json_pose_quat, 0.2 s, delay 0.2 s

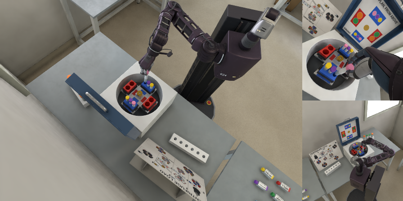R 207 -462 1049, 1 1 -100, 87 -49 0, 15, tips 13 24 105, 20 52 105, 5 51 106, -9 36 47, -18 35 43. Base. Camera 747 -423 1932, -39 2 -92, -18 98 10
{"arm": {"position": [0.207, -0.462, 1.049], "rotation": [0.001, -0.862, -0.506, -0.006], "gripper": 0.015, "thumb": [0.013, 0.024, 0.105], "index": [0.020, 0.052, 0.105], "middle": [0.005, 0.051, 0.106], "ring": [-0.009, 0.036, 0.047], "little": [-0.018, 0.035, 0.043]}, "base": [0.000, 0.000, 0.000]}

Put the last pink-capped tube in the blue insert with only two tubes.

{"arm": {"position": [0.208, -0.462, 1.042], "gripper": 0.000, "thumb": [0.013, 0.037, 0.101], "index": [0.019, 0.046, 0.103], "middle": [0.005, 0.044, 0.103], "ring": [-0.009, 0.035, 0.047], "little": [-0.018, 0.034, 0.044]}}
